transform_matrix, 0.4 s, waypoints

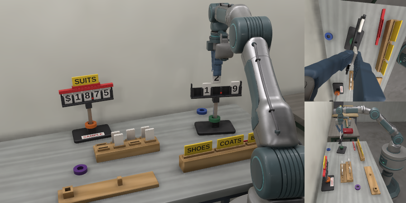R 634 -316 273, -3 2 -100, -89 46 3, 6. Base. Camera -397 604 747, 79 -46 -40, -52 -86 -4
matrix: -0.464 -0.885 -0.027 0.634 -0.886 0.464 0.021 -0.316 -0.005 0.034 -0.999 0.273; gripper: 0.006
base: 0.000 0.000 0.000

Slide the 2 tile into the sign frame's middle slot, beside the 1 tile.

matrix: -0.469 -0.883 -0.028 0.634 -0.883 0.469 0.015 -0.317 -0.001 0.032 -0.999 0.251; gripper: 0.000
